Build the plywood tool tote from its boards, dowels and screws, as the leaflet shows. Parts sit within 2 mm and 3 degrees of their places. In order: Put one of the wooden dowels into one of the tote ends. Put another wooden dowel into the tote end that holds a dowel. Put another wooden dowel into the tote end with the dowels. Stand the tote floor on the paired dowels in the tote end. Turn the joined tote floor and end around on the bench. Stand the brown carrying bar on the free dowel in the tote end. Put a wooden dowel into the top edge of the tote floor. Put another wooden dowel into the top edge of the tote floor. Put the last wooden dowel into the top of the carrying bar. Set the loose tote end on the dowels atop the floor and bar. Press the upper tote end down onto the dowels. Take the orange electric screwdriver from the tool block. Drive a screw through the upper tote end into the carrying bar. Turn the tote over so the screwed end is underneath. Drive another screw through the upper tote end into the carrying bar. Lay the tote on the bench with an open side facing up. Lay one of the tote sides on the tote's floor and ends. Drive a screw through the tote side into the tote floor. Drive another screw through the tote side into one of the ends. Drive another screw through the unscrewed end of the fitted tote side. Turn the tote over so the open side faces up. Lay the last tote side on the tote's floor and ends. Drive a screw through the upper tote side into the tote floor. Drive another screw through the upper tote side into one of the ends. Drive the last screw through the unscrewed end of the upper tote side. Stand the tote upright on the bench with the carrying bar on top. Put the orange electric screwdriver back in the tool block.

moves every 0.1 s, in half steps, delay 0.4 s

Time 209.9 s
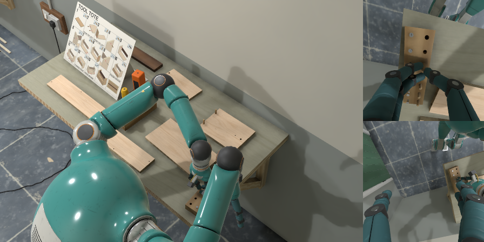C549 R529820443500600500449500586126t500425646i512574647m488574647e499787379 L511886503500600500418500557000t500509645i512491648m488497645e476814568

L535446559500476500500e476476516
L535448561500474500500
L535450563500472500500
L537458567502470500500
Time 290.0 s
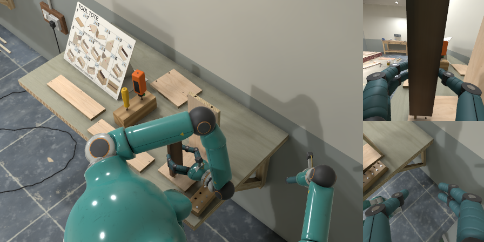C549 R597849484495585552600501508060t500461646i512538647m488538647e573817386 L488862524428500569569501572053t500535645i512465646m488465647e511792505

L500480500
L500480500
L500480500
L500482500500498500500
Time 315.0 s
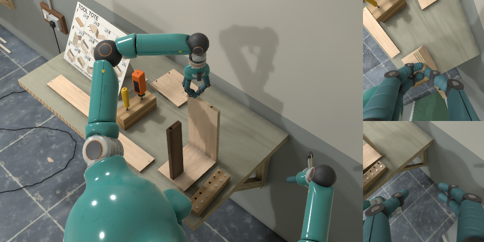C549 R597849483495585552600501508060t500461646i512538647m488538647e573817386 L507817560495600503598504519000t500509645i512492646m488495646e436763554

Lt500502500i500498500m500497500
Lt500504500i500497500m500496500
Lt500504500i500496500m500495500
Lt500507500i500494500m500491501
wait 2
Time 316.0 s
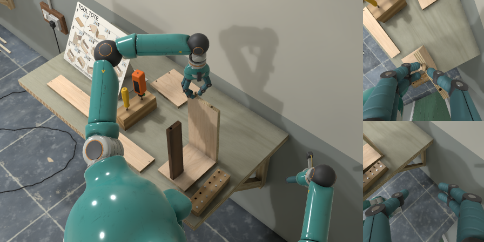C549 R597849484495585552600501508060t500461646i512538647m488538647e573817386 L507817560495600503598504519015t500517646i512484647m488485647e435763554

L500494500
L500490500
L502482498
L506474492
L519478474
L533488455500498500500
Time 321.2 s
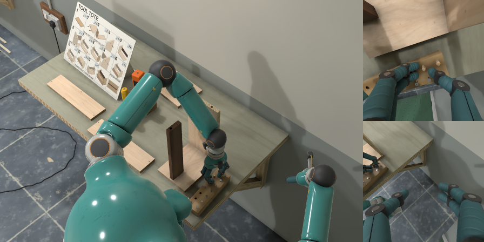C549 R597849483495585552600501508060t500461646i512538647m488538647e573817386 L524891518500600500590500544017t500518645i512484647m488483647e479779546

L500498500t500495500
Lt500495500i500505500m500505500
Lt500495500i500505500m500505500
Lt500495500i500505500m500505500
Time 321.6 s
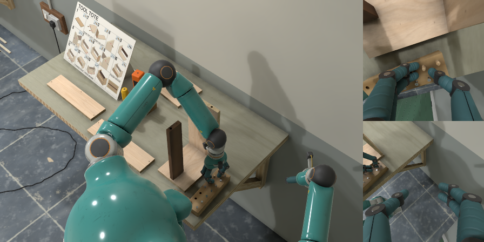C549 R597849483495585552600501508060t500461646i512538647m488538647e573817386 L524891518500600500590500543015t500516646i512485647m488484647e479779546

Lt500495500i500505500m500505500
Lt500499500i500501500m500501500
Lt500496498i500504498m500502499
Li500505497
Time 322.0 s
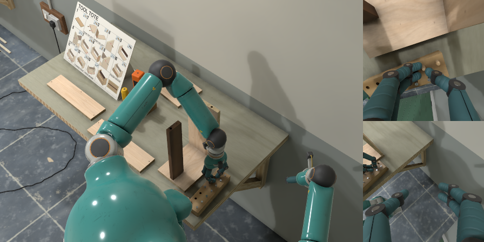C549 R597849484495585552600501508060t500461646i512538647m488538647e573817386 L524891518500600500590500544003t500510646i512490647m488490647e479779546

Lt500494498i500506498m500503499
Lt500495498i500506498
hold
hold
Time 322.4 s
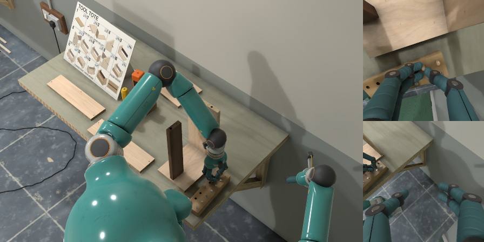C549 R597849484495585552600501508060t500461646i512538647m488538647e573817386 L524891518500600500590500544000t500509646i512491647m488493646e479779546

L500496500
L500492500
L500482500
L498474500
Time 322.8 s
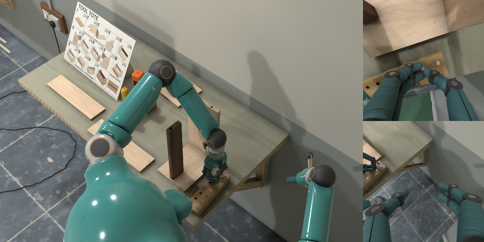C549 R597849484495585552600501508060t500461646i512538647m488538647e573817386 L524891518500600500590500544000t500508645i512490647m488496646e479779546

L500464500
L500456502500498498500
L498444502
L498434502500498500500
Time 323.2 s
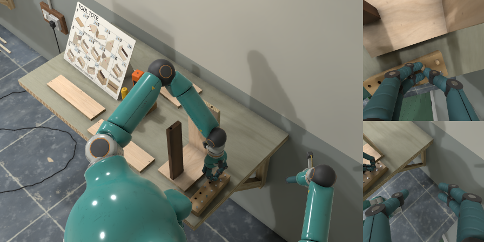C549 R597849484495585552600501508060t500461646i512538647m488538647e573817386 L524888518500600500590500544000t500508645i512490647m488496646e478777547

L498424502500496502500e470458495
L498416502500494502500
L498414502500494500500
L498414502500496500500
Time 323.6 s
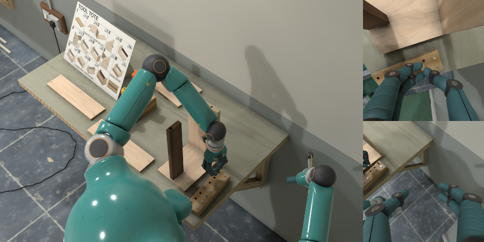C549 R597849484495585552600501508060t500461646i512538647m488538647e573817386 L524877518501600500590499545000t500508645i512490647m488496646e472771547

L498412504500496500500
L500414506500494500500
L498414508500494502500
L498414510500494502500e472470489
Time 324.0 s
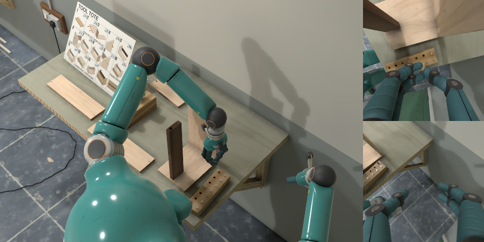C549 R597849483495585552600501508060t500461646i512538647m488538647e573817386 L524859519501600500588499548000t500508645i512490647m488496646e464762547

L498416518500494500500
L499418524500492500500
L499418528500492500500
L499422532500492500500
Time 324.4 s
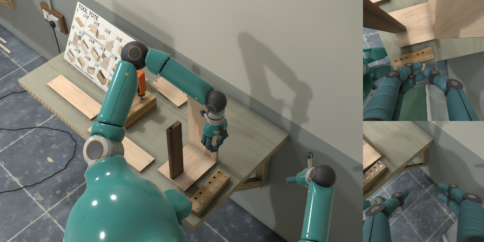C549 R597849484495585552600501508060t500461646i512538647m488538647e573818386 L524840520500600500586500551000t500508645i512490647m488496646e456756545

L499428540500492500500
L499436548500490502500
L499448558500490502500e490490494
L499462564502490500500e490496498
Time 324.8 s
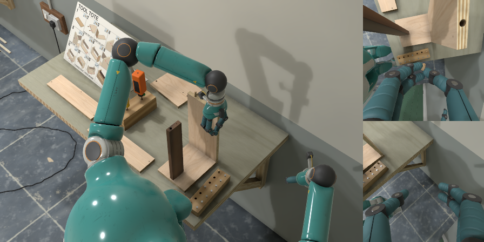C549 R597849484495585552600501508060t500461646i512538647m488538647e573818386 L523822525501600500583499556000t500508645i512490647m488496646e451753545

L497480558502490500500t500497499i500507497
L499500546500492500500
L501514530
L500524516
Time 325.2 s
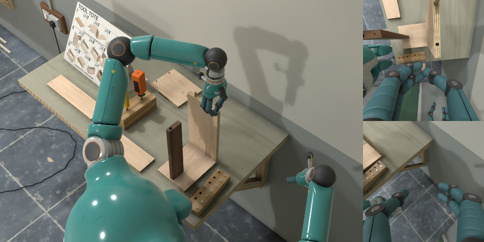C549 R597849484495585552600501508060t500461646i512538647m488538647e573817386 L523810537500600500578500562000t500508645i512490647m488496646e448752544

L500522504
L500516500
hold
hold
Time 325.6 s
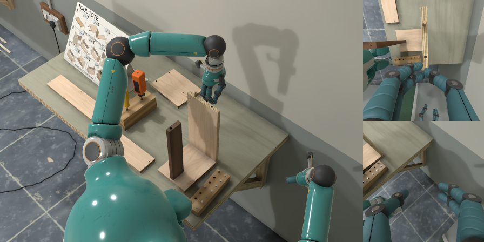C549 R597849484495585552600501508060t500461646i512538647m488538647e573818386 L523810545500600500576500565000t500508646i512491647m488496646e448754546

hold
hold
hold
L500502500
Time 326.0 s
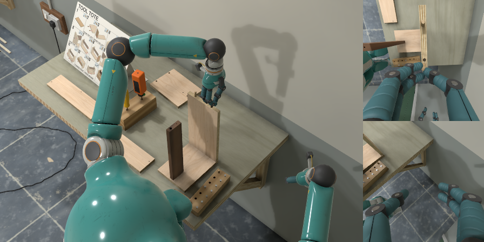C549 R597849484495585552600501508060t500461646i512538647m488538647e573817386 L523813545500600500576500565000t500508646i512491647m488496646e448755547

L500502502
L500504504500498502500
L500506504500498504500
L500508504500500504500
L500506504
L498504502502500502500
hold
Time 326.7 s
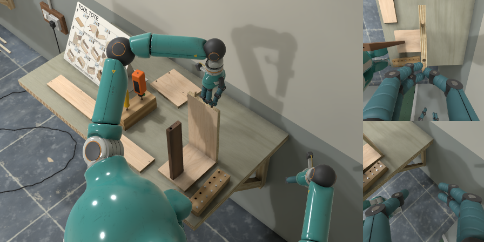C549 R597849484495585552600501508060t500461646i512538647m488538647e573817386 L523813546500600500575500566000t500508646i512491647m488496646e449755547

L500500500
hold
hold
hold
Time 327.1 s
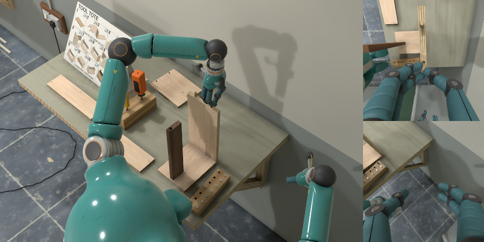C549 R597849484495585552600501508060t500461646i512538647m488538647e573817386 L523815547497600501575501566000t500508646i512491647m488496646e449755547

hold
L498500502
hold
L498502502
L498504502
L500506502
L502506500
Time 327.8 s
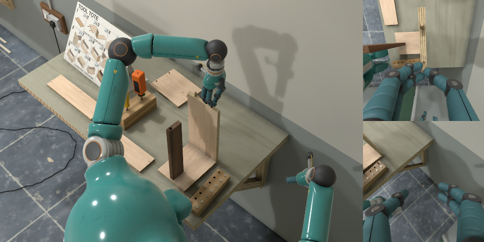C549 R597849484495585552600501508060t500461646i512538647m488538647e573817386 L523815547497600501575501566000t500508646i512491647m488496646e449755547

L502506498
L500506498
L500506498
L500506500
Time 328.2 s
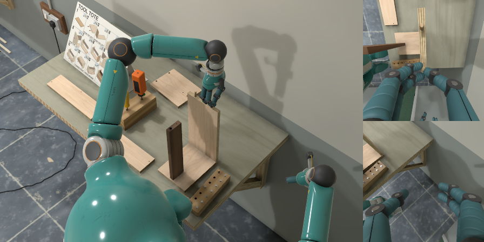C549 R597849484495585552600501508060t500461646i512538647m488538647e573817386 L523816547497600501575501566000t500508646i512491647m488496646e449755547

hold
hold
hold
L500502500
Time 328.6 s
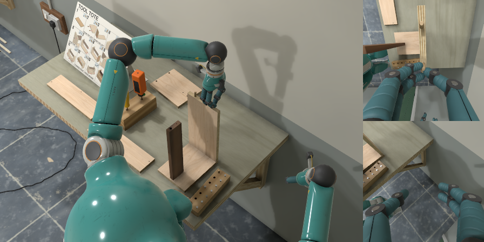C549 R597849484495585552600501508060t500461646i512538647m488538647e573817386 L523817547498600501575501566000t500508646i512491647m488496646e449756547

hold
L500504500
hold
L500504500
L500504500
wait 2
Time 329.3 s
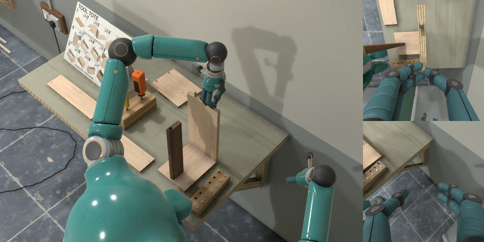C549 R597849484495585552600501508060t500461646i512538647m488538647e573817386 L523817547497600501575501566000t500508646i512491647m488496646e449756547

Lt500497499i500505499
Lt500499500i500502500
Lt500501500i500499500m500499500
Lt500502500i500498500m500497500
Lt500503499i500497499m500496500
Lt500504499i500496499m500495500
Lt500508500i500493500m500490501
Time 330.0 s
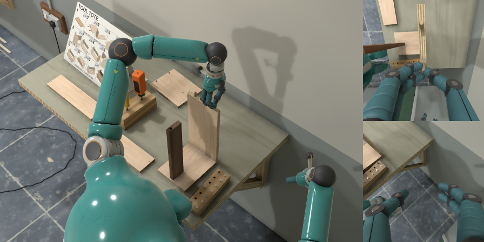C549 R597849484495585552600501508060t500461646i512538647m488538647e573818386 L523817547497600501575501566000t500509646i512491647m488496646e449756547

Li500495500
Lt500504500
Lm500497500
hold
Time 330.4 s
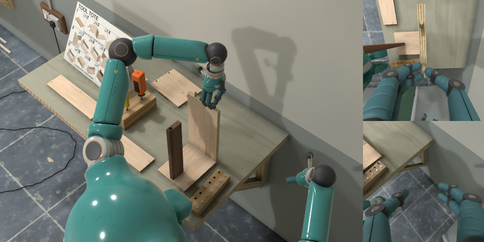C549 R597849484495585552600501508060t500461646i512538647m488538647e573817386 L523818547497600501575501566006t500513645i512487646m488492645e449756547

Lm500499500
hold
L500496500
L500490500
L502480498
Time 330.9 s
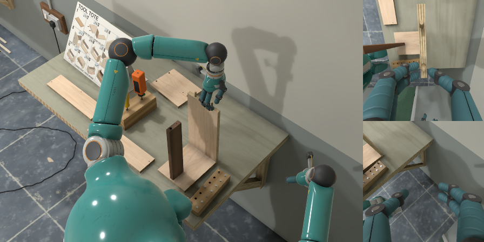C549 R597849484495585552600501508060t500461646i512538647m488538647e573817386 L523818547497600501575501566017t500518645i512483647m488484646e449756547

L506476492
L518480480500496500500
L531492465500490500500
L537520445498486500500e538490479
L533548431498486498500e534492481
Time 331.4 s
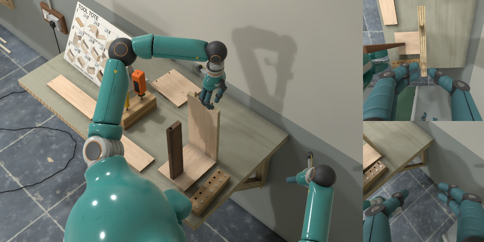C549 R597849484495585552600501508060t500461646i512538647m488538647e573817386 L523815547498600501575501566017t500518645i512483647m488484646e450755546

L517572430500486498500
L501592434500486498500
L495602448500488498500
L493612464498490498500
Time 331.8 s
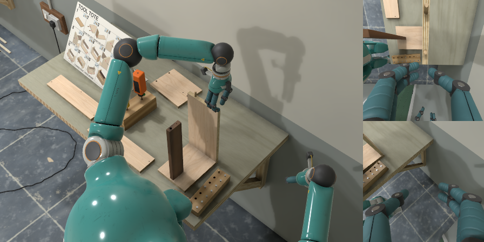C549 R597849484495585552600501508060t500461646i512538647m488538647e573817386 L529816537498600500570502571017t500518645i512483647m488484646e457753542

L496620482498492498500
L500624496498492498500e538536507
L500624502500492500500
L500620504500494500500
